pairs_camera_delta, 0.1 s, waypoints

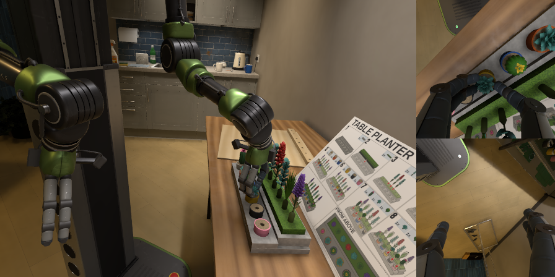R -303 152 442, -15 99 5, 63 14 -77, 126, tips 0 -75 146, 12 74 147, -12 74 147. L 128 142 650, -8 93 37, 68 -22 70, 25, tips 0 23 144, 12 -19 146, -12 -21 145. Base. Camera 453, 6 -92 -40

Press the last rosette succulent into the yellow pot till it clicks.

R: position x=+1 y=+0 z=+0 rotation rx=+0.0 ry=+0.3 rz=+0.0 index index_x=+0 index_y=+0 index_z=+0 middle middle_x=+0 middle_y=+0 middle_z=+0 | L: position x=+0 y=+0 z=+0 rotation rx=+0.1 ry=-0.1 rz=+0.2 grip=-15 thumb thumb_x=+0 thumb_y=-21 thumb_z=-8 index index_x=+0 index_y=+16 index_z=-6 middle middle_x=+0 middle_y=+17 middle_z=-5 | base forward=+0 left=+0 turn_left=+0.0
